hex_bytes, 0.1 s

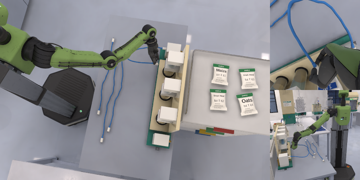R 119 1363 474, 30 30 -91, 2 95 32, 3, tips 19 34 106, 18 58 108, 6 46 62, -10 44 55. Base. Camera 1533, -1 97 22, 100 1 0

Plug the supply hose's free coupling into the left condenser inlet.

7F27FD804800800800FFF80080D7F38007F37F3800800800800800800800800800
